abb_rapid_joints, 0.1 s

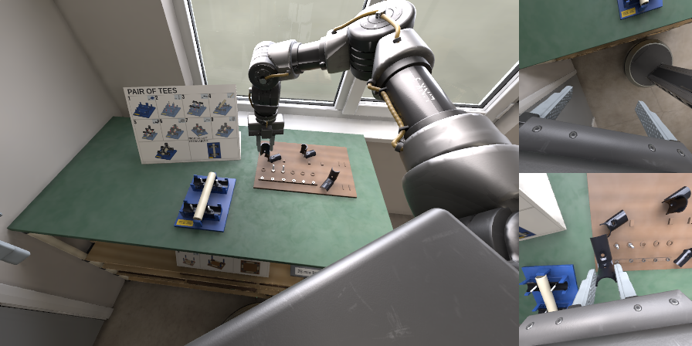R joints 103 28 -119 84 -69 14 -13, 589 -275 153, 0 0 -100, -36 -93 1, 32. L joints 136 42 -120 127 -73 28 -69, 420 291 333, 0 0 -100, -87 -50 0, 110. Torso joints 764. Base. Camera 120 -32 655, 57 -27 -77, -43 -90 0
T_ROB_R: MoveAbsJ [103.1,28.0,-119.1,84.2,-68.6,13.7,-13.0], vmax, fine, tool0;
T_ROB_R: g_MoveTo 31.7;
T_ROB_L: MoveAbsJ [136.5,42.0,-119.7,127.1,-72.6,28.4,-69.4], vmax, fine, tool0;
T_ROB_L: g_MoveTo 110.0;
Set_torso [764.1];
Set_base [0.0,0.0,0.0];

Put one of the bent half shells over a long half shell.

T_ROB_R: MoveAbsJ [102.9,19.4,-120.2,81.9,-66.1,15.5,-29.9], vmax, fine, tool0;
T_ROB_R: g_MoveTo 22.9;
T_ROB_L: MoveAbsJ [136.5,42.1,-119.7,127.2,-72.6,28.4,-69.4], vmax, fine, tool0;
